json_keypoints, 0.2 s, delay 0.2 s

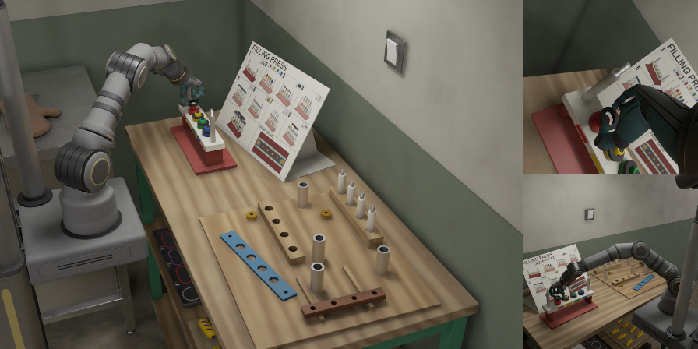R 459 463 121, 0 -2 -100, 94 34 -1, 19, tips 14 17 91, 14 60 91, 5 37 53. Base. Camera -32 -1404 1085, 30 79 -54, 93 -36 0
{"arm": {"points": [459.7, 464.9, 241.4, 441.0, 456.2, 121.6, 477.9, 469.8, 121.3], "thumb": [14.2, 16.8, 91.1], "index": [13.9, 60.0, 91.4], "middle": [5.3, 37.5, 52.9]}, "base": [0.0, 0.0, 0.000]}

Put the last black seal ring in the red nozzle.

{"arm": {"points": [460.3, 465.6, 234.4, 449.0, 459.2, 114.5, 471.4, 467.4, 114.4], "thumb": [14.5, 31.3, 86.2], "index": [16.0, 46.8, 85.6]}, "base": [-0.1, 0.1, 0.000]}
